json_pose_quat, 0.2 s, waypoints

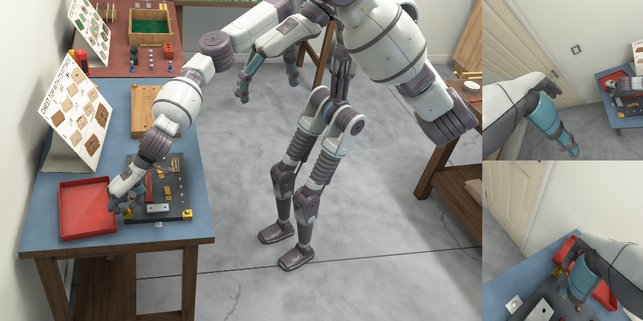R 915 139 852, 0 0 -100, 100 1 0, 2, tips 24 40 133, 27 72 136, 8 55 85. L 646 427 1416, 0 0 -100, -100 0 0, 119, tips 21 14 152, 30 -130 154, 6 -130 154. Base. Camera 1181 1109 1906, -45 -63 -64, -86 51 10
{"right": {"position": [0.915, 0.139, 0.852], "rotation": [0.001, -0.702, -0.712, -0.002], "gripper": 0.002, "thumb": [0.024, 0.040, 0.133], "index": [0.027, 0.072, 0.136], "middle": [0.008, 0.055, 0.085]}, "left": {"position": [0.646, 0.427, 1.416], "rotation": [0.002, 0.707, -0.708, 0.000], "gripper": 0.119, "thumb": [0.021, 0.014, 0.152], "index": [0.030, -0.130, 0.154], "middle": [0.006, -0.130, 0.154]}, "base": [0.000, 0.000, 0.000]}

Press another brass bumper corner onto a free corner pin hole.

{"right": {"position": [0.909, 0.125, 0.880], "rotation": [0.001, -0.702, -0.712, -0.001], "gripper": 0.001, "thumb": [0.025, 0.045, 0.131], "index": [0.028, 0.067, 0.134], "middle": [0.008, 0.055, 0.081]}, "left": {"position": [0.646, 0.428, 1.415]}}
